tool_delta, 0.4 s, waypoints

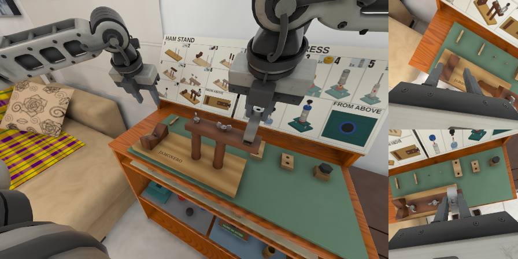R 136 166 265, 21 90 37, 88 -1 -48, 21. L -148 215 423, 8 91 40, 98 1 -21, 50. Base. Camera 425, 0 62 78, 100 0 0

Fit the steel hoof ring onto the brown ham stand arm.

R500500500500500500527 L500499500 B500500499
